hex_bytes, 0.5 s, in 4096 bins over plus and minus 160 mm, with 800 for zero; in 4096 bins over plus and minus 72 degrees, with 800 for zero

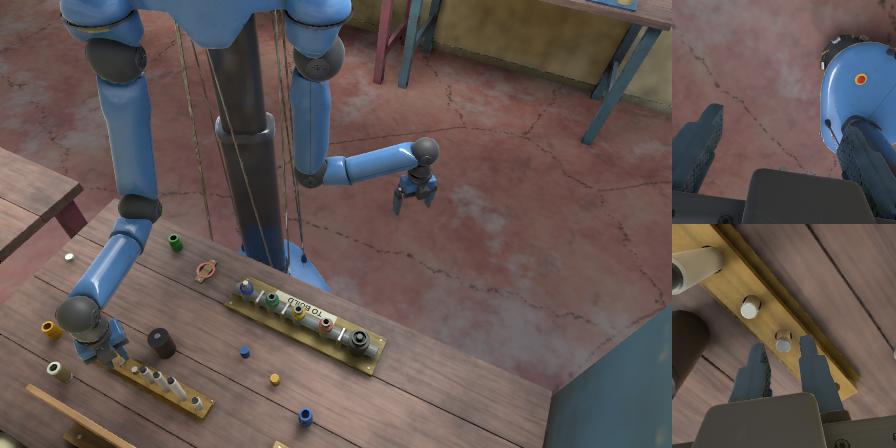R -491 1072 417, 0 100 -1, -82 0 -57, 26. L 266 1055 900, 0 100 0, -95 0 -32, 94. Base. Camera 1135, 3 79 62, 100 -3 0

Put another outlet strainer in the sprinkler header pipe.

7F47F8905800800800B89800800800800800800000800800800
